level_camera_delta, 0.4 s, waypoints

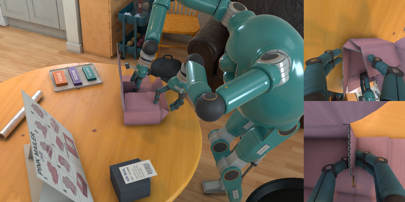R -53 952 1339, -33 93 -17, -19 11 98, 0, tips 0 -7 144, 12 9 145, -12 7 141. L 90 875 1142, -44 90 3, -89 -43 -13, 64, tips 0 41 145, 12 -39 147, -12 -39 147. Base. Camera 970, 2 60 80, 100 -4 0

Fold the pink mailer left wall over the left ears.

R502522505501500498500t500512495i500493498m500499502 L460510505489501507497t500497501i500500500m500500500 B500500500
